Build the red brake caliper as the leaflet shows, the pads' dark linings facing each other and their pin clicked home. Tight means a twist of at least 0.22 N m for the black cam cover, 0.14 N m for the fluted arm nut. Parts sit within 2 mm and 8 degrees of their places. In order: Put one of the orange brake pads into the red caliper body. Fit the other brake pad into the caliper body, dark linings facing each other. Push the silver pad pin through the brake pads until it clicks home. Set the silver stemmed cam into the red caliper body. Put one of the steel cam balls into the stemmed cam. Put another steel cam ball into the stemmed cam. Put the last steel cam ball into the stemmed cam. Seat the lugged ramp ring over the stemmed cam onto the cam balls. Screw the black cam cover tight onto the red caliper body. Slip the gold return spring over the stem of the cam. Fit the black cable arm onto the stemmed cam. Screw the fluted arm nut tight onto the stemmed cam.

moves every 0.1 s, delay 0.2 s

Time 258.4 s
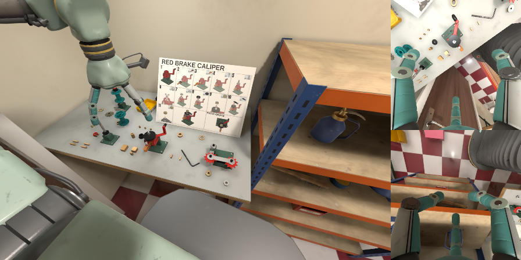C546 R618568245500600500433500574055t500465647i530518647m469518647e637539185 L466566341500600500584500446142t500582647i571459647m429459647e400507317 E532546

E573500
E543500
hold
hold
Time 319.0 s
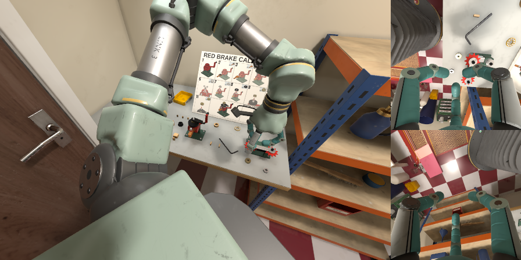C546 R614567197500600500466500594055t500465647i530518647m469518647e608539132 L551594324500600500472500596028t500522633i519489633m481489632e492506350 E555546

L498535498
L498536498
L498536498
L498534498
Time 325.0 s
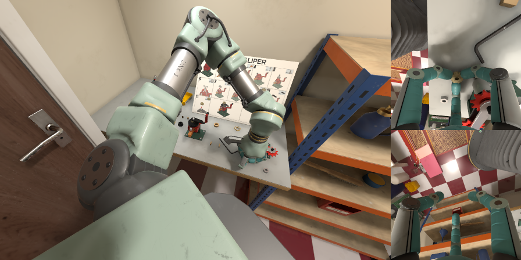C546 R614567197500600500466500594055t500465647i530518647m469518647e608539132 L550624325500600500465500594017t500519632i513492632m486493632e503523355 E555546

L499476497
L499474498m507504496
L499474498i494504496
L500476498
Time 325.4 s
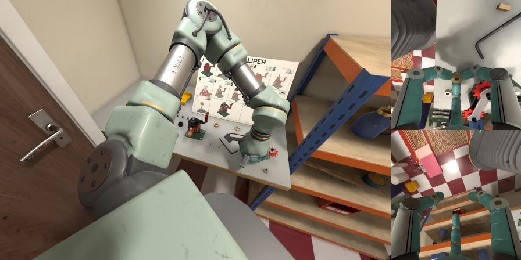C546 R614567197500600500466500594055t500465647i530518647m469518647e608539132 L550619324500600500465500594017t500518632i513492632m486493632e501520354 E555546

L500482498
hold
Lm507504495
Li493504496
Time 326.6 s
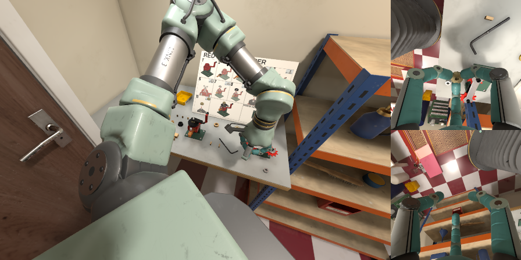C546 R614567197500600500466500594055t500465647i530518647m469518647e608539132 L548609325500600500461500592016t500518632i513493632m487493632e495513353 E555546

L447476534500452500500
L446476535500448500500
L445477535500446500500
L445477535501446501500
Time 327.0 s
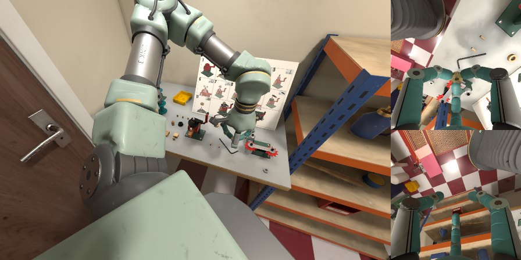C546 R614567197500600500466500594055t500465647i530518647m469518647e608540132 L532600336500600500423501564016t500518632i513493632m487493632e467514356 E555546

L445477535501447501500e431527494
L445477535501450501500
L447481534500455501500
L449486532500462501500
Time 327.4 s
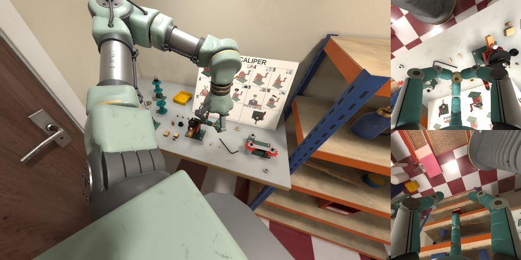C546 R614567197500600500466500594055t500465647i530518647m469518647e608540132 L517594346501600500402501518016t500518632i513493632m487493632e449518355 E555546

L460497524500472501500
L474510514
L487516506501492501500
hold
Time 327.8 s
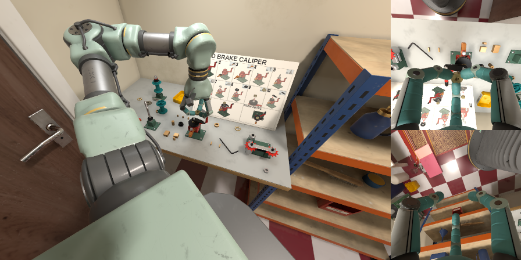C546 R614567197500600500466500594055t500465647i530518647m469518647e608540132 L501590357501600499404501472016t500518632i513493632m487493632e429535352 E555546

hold
hold
L498500498
hold
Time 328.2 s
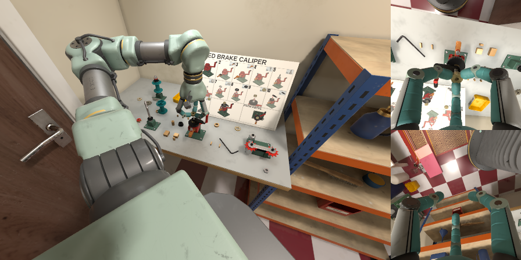C546 R614567197500600500466500594055t500465647i530518647m469518647e608540132 L499594359500600500405500467016t500518632i513493632m487493632e428538352 E555546

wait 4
L499501498
L499504498
L500506498
L500507498
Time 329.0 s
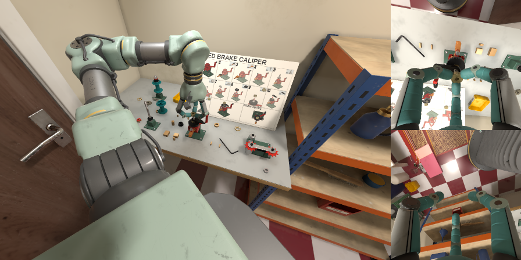C546 R614567197500600500466500594055t500465647i530518647m469518647e608540132 L499594359500600500405500468016t500518632i513493632m487493632e428538352 E555546

L499506498
L499505498
L498505498
L498505498
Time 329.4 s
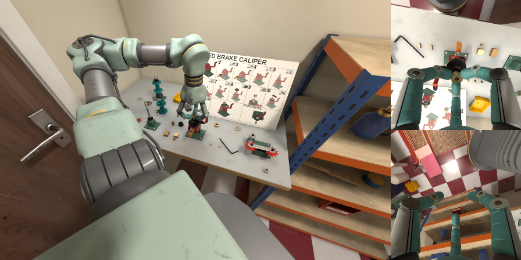C546 R614567197500600500466500594055t500465647i530518647m469518647e608540132 L500596359500600500405500468016t500518632i513493632m487493632e429538353 E555546

hold
hold
hold
L498501497500523500500i492505494m508506494
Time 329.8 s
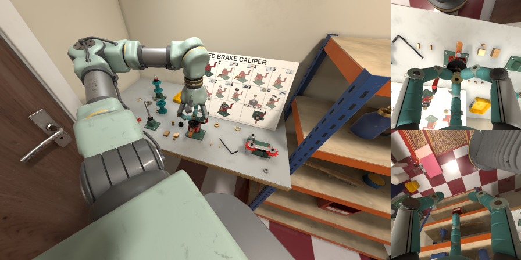C546 R614567197500600500466500594055t500465647i530518647m469518647e608540132 L500598359500600500405500468016t500518632i513493632m487493632e429539353 E555546

L498501497500546500500
L498500496500567500500i493505495e504491500
L498500496500575500500
L497500496500577500500
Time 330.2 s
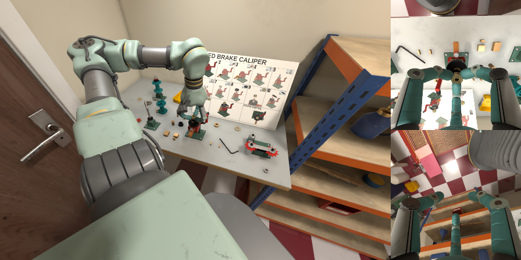C546 R614567197500600500466500594055t500465647i530518647m469518647e608540132 L500598359500600500400500493016t500518632i512492631m486494632e429538353 E555546

L497500497500578500500
L497500497500578500500
L497500497500578501500
L497500497500578500500
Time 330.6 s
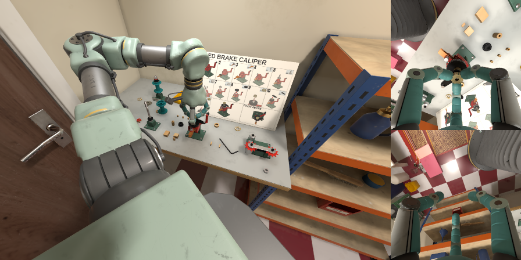C546 R614567197500600500466500594055t500465647i530518647m469518647e608540132 L499598358500600500434500575016t500518632i512493631m486494631e429534352 E555546

L497500498500577500500e504486498
L497500498500577500500
L497500498500577500500
L498500498500577500500
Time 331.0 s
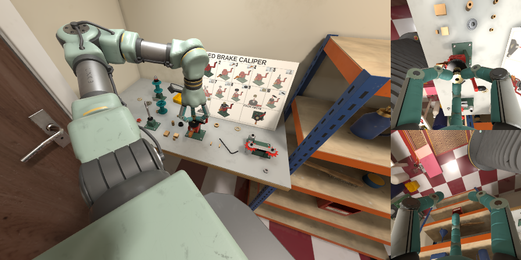C546 R614567197500600500466500594055t500465647i530518647m469518647e608540132 L499598358500600500511500599016t500518632i513493631m486494631e429529350 E555546

L498500499500578500500
L498500499500578500500
L498500499500578500500e506490500
L499500499500577500500
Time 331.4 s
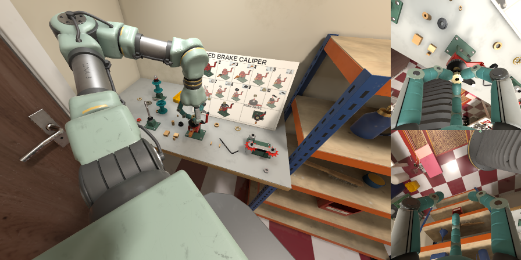C546 R614567197500600500466500594055t500465647i530518647m469518647e608539132 L499598358500600500574500567016t500518632i513493631m486494631e430525349 E555546

L499500499500577500500
L499500499500577500500
L500500499500577499500i493506496m509504496
L500500499500577500500
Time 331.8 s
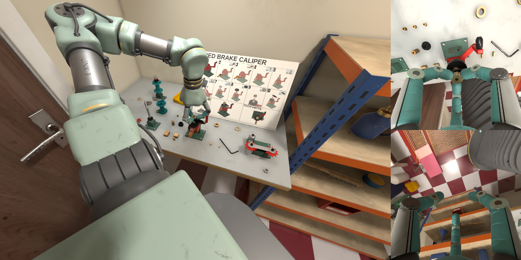C546 R614567197500600500466500594055t500465647i530518647m469518647e608540132 L499598359500600500598500480016t500518632i513493631m486494631e431520348 E555546

L500499498500577500500
L500500498500578500500
L500500498500578500500e508496502
L500500498500578500500
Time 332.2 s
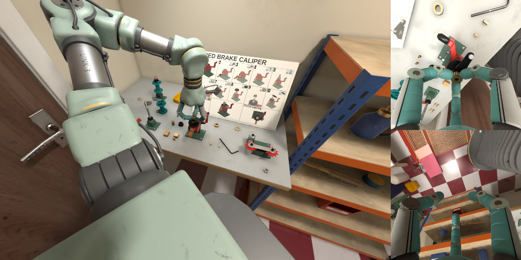C546 R614567197500600500466500594055t500465647i530518647m469518647e608540132 L499598359500600500551500414016t500518632i514493632m487493632e432516347 E555546

L501500498500577500500
L500500497500577500500
L500500497500573500500
L500500497500554500500i492505495m508506494
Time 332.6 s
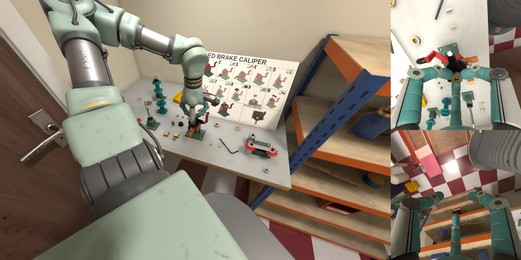C546 R614567197500600500466500594055t500465647i530518647m469518647e608540132 L499598359500600500471500404016t500518632i514493632m487493632e433514346 E555546

L500500497500532500500
hold
hold
hold
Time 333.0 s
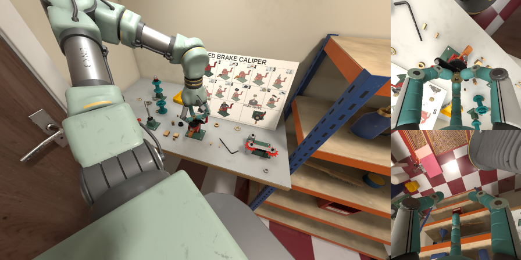C546 R614567197500600500466500594055t500465647i530518647m469518647e608540132 L499598359500600500430500428016t500518632i513493632m486493632e434512346 E555546

hold
Lt500497498i496503497m505503497
Lt500499500i499500500m501500500
Lt500501500i501499500m499499500
Lt500503500i503499500m498499500
Lt500504500i503499500m497499500
Li503499500
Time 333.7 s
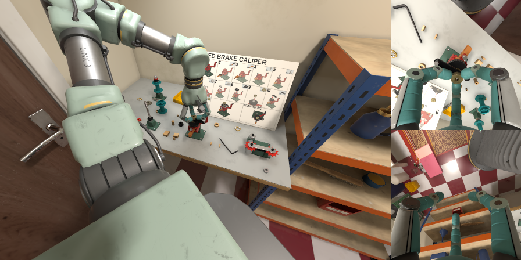C546 R614567197500600500466500594055t500465647i530518647m469518647e608540132 L500598359500600500430500429020t500520632i514491632m485492632e434512346 E555546

L499499498t500501500
Li502499500m498498500
L499498498501488500500i502499500
L498498498500466500500m499498500
L498497498500444500500
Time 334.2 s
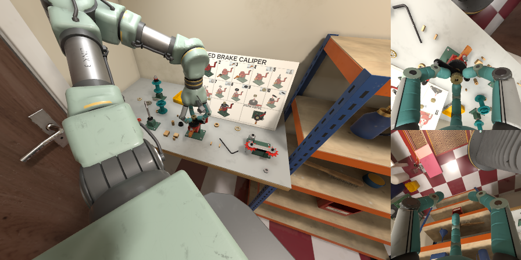C546 R614567197500600500466500594055t500465647i530518647m469518647e608540132 L499598359500600500430500429025t500522632i517490632m482491632e434512346 E555546

L498498498500431500500e499510506
L498498498500426500500
L499499498501425500500
L499499498500424500500
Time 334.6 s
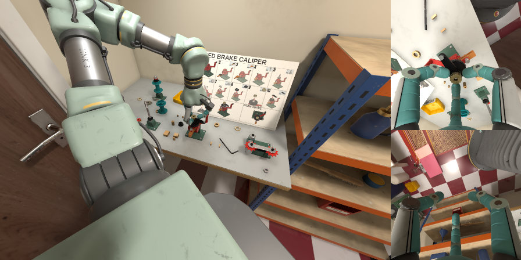C546 R614567197500600500466500594055t500465647i530518647m469518647e608539132 L499598359500600500478500402028t500522632i519490632m481489632e433514347 E555546

L499499498500424500500
L498499498500423500500
L498498498501423500500e500512505
L499499497501423500500
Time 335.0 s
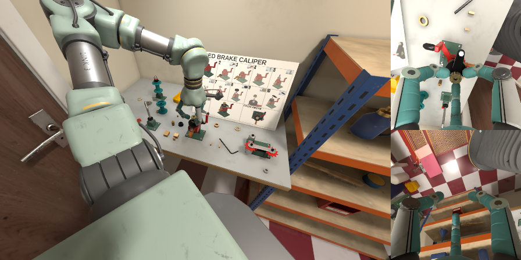C546 R614567197500600500466500594055t500465647i530518647m469518647e608540132 L499598358500600500547500412028t500522632i519490632m481489632e432516347 E555546

L499499497500424500500t500500501
L499499498500424500500
L499498498500424500500
L499499498500424500500
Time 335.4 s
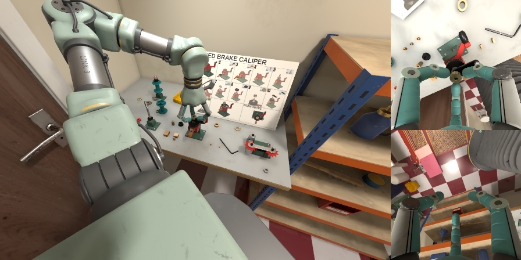C546 R614567197500600500466500594055t500465647i530518647m469518647e608540132 L499597358500600500597500475028t500522632i519490632m481489632e431519348 E555546

L499498497500424500500e501516507
L499499497500424500500
L499499497500423500500
L499499498500423500500
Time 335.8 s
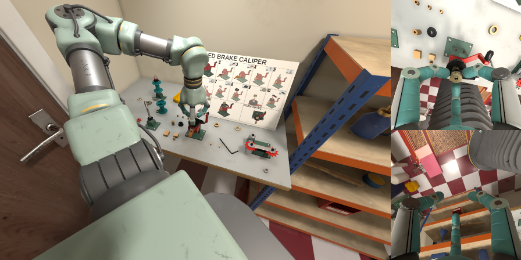C546 R614567197500600500466500594055t500465647i530518647m469518647e608539132 L499597358500600500579500562028t500522633i519490632m481489632e430524349 E555546

L499499498500423500500
L499499498500424500500
L499499498500424500500
L499499498500424500500e503516506
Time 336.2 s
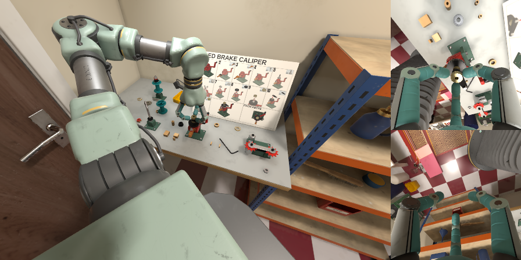C546 R614567197500600500466500594055t500465647i530518647m469518647e608540132 L499597358500600500508500600028t500522633i519490632m481489632e429528350 E555546

L499499498500424500500
L499499499500424500500
L499499499500424500500
L498499499500423500500
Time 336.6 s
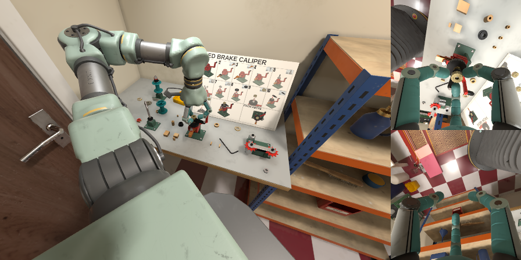C546 R614567197500600500466500594055t500465647i530518647m469518647e608540132 L499597358500600500432500574028t500522633i519490632m481489632e428533351 E555546

L498500499500423500500
L498500499500436500500
L498500498500458500500
hold
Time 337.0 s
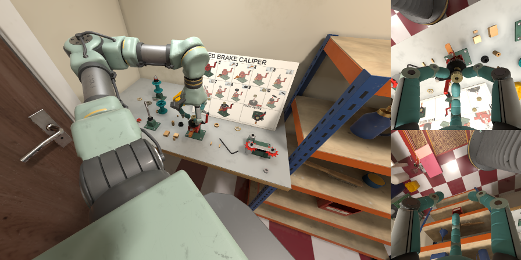C546 R614567197500600500466500594055t500465647i530518647m469518647e608540132 L499597358500600500400500501028t500522633i519490632m481489632e428537352 E555546

hold
L498499498500498500500
hold
hold
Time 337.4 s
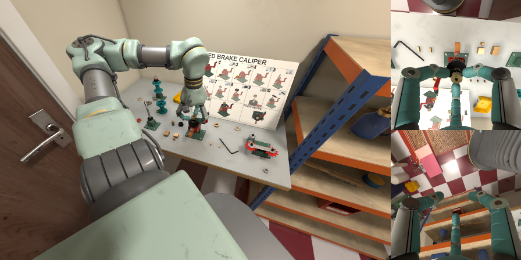C546 R614567197500600500466500594055t500465647i530518647m469518647e608540132 L499598358500600500403500474028t500522633i519490632m481489632e429538352 E555546

Lt500495500i497502501m504502500
Li496502501
Lt500495500i496502500m504502500
Lt500496500i495502500m504503500
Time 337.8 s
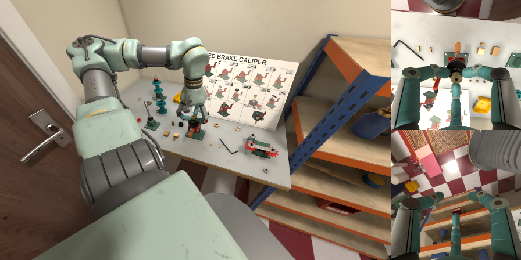C546 R614567197500600500466500594055t500465647i530518647m469518647e608540132 L499598358500600500403500474022t500519633i517491633m484490633e429538352 E555546

Lt500501500i495503500m500500499
Lt500500499i499501499m501501499
Lt500496497i496502496m505503496
Lt500493496i494504494m508505495
L498499498500504500500t500494497
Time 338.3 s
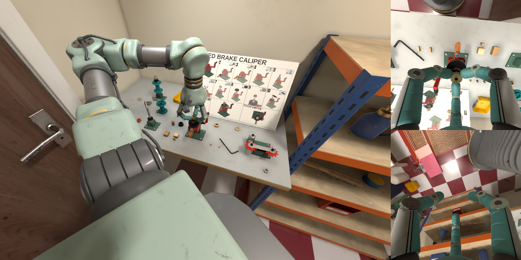C546 R614567197500600500466500594055t500465647i530518647m469518647e608540132 L499597358500600500403500474019t500518633i514492634m484491633e429538352 E555546

L498499498500523500500i494503496e503497501
L498498498500546500500
L498499498500565500500
L498498498500574500500
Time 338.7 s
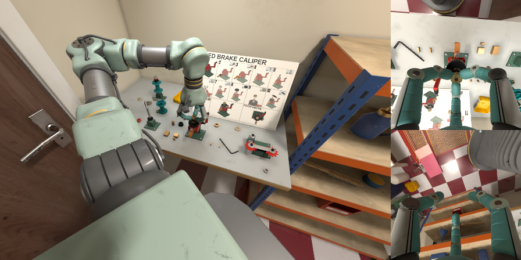C546 R614567197500600500466500594055t500465647i530518647m469518647e608540132 L499598358500600500401500484017t500517632i513492632m485492632e429538352 E555546

L498499498500577500500t500495497i494504496
L498499498500578500500t500494496i493505495m508504495e504483498
L498499497500578500500t500493496m509505495
L499498498500578500500i492506494m510505494
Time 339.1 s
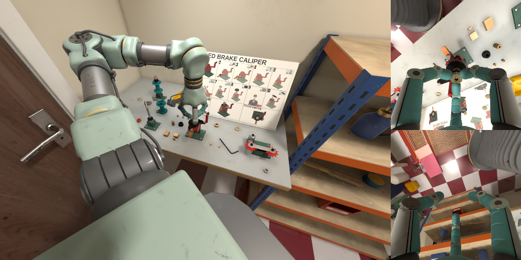C546 R614567197500600500466500594055t500465647i530518647m469518647e608540132 L499598358500600500413500549017t500517633i513492632m485492632e429534352 E555546

L499498497500578500500e505486499
L498499498500578500500
L498499498500578500500
L498499498500578500500
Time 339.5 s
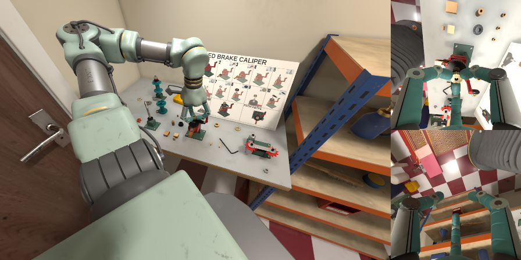C546 R614567197500600500466500594055t500465647i530518647m469518647e608540132 L499598358500600500488500599016t500517632i514493632m486492632e429528350 E555546

L498499498500578500500
L498499498500578500500
L499499498500577499500
L499499498500577499500
